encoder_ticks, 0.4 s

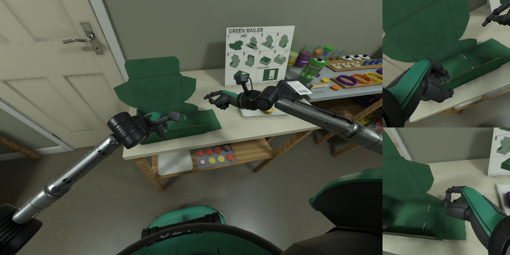R joints 33 70 -39 117 65 -35 66, 511 -178 94, 6 69 -72, 99 -15 -6, 0, tips 33 78 95, 29 110 122, 5 40 64, -10 38 59, -22 37 55. L joints 36 33 -51 129 16 -86 69, 436 20 71, 5 -27 -96, -100 -3 -4, 27, tips 15 -26 124, 21 -67 126, 4 -68 126, -12 -68 122, -27 -71 109. Torso joints 234. Base. Head -11 45. Camera 137 -16 477, 59 -14 -79, -19 -98 3
2426,2847,1599,3380,2785,1652,2794,0,33,78,95,29,110,122,5,40,64,-10,38,59,-22,37,55,2460,2421,1472,3514,2228,1073,2836,27,15,-26,124,21,-67,126,4,-68,126,-12,-68,122,-27,-71,109,234,0,0,2048,1922,2559

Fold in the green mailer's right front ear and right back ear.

2426,2846,1598,3380,2787,1652,2792,0,33,78,94,29,111,121,5,39,65,-10,38,59,-22,37,55,2444,2426,1462,3503,2211,1099,2838,10,15,-33,124,21,-58,125,4,-59,125,-12,-60,122,-27,-63,109,234,0,0,2048,1923,2559
